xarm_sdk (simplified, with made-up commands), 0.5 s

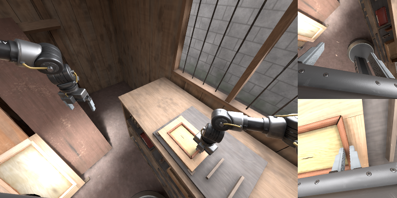R 420 -275 62, 0 0 -100, -76 -65 0, 13. L 495 394 300, 0 0 -100, 0 -100 0, 110. Base. Camera 132 7 757, 71 6 -70, 8 -100 0
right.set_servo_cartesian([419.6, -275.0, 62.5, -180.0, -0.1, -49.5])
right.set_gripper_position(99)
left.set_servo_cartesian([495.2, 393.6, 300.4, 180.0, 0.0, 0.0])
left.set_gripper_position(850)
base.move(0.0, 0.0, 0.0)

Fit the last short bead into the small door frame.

right.set_servo_cartesian([421.5, -273.8, 56.1, -179.7, 0.3, -49.5])
right.set_gripper_position(0)
left.set_servo_cartesian([495.1, 393.4, 300.5, 180.0, 0.0, 0.0])
base.move(0.1, 0.0, 0.0)
